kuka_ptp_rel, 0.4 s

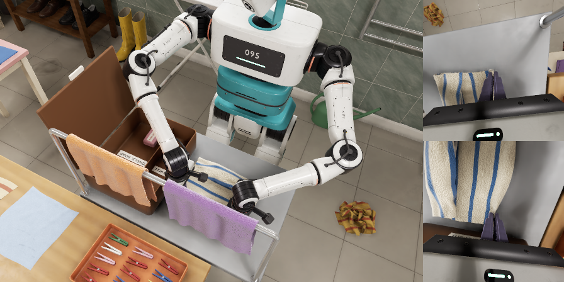R joints 92 11 -121 72 -73 64 -35, 498 -72 15, -8 0 -100, 100 -1 -8, 5. L joints 71 27 -85 75 -102 86 -42, 509 153 15, -8 1 -100, 100 -1 -8, 4. Torso joints 386. Base. Camera 967 229 1066, -56 -24 -79, -44 90 4

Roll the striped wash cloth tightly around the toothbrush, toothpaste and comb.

R: PTP_REL {A1 1.52, A2 0.84, A3 0.41, A4 2.04, A5 0.33, A6 0.82, A7 0.83}
R: GRIP(0.0)
L: PTP_REL {A1 0.92, A2 0.96, A3 0.39, A4 2.21, A5 0.52, A6 1.21, A7 1.09}
L: GRIP(0.0)
